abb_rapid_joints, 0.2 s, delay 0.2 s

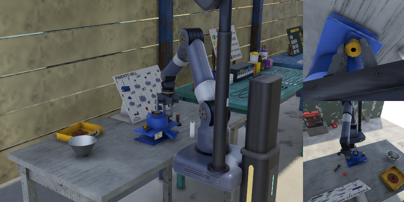R joints 27 42 86 0 53 18, 478 -211 96, 0 1 -100, -71 -71 0, 27. Torso joints 520. Base. Camera -799 1441 817, 62 -73 -29, -77 -64 -1
MoveAbsJ [26.9,41.7,85.7,0.3,52.8,18.0], vmax, fine, tool0;
g_MoveTo 26.7;
Set_torso [519.6];
Set_base [0.0,0.0,0.0];

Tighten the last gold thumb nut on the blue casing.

MoveAbsJ [26.6,41.7,85.8,-0.4,52.5,17.3], vmax, fine, tool0;
g_MoveTo 36.7;
Set_base [0.0,-0.1,0.0];
